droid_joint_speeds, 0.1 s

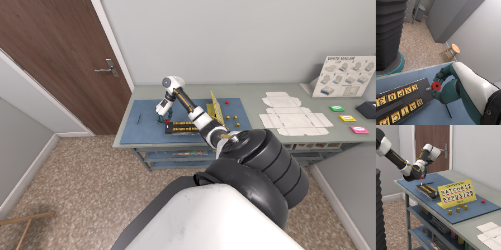R joints 27 29 87 67 -107 -73, 464 -308 969, 0 1 -100, 8 100 1, 20, tips 15 28 124, 24 63 126, 6 63 125, -10 42 56, -22 42 51. Torso joints 453. Base. Head -46 53. Camera 44 -58 1548, 42 -43 -80, -72 -70 0

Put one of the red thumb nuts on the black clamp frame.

[0.03, -0.12, -0.11, -0.18, -0.04, -0.06, 0.94, 0.000, 0.000, 0.000, 0.000, 0.000, 0.000, 0.000, 0.000, 0.000, 0.000, 0.000, 0.000, 0.000, 0.000, 0.000, 0.000, 0.000, 0.000, 0.00, 0.00, 0.00]
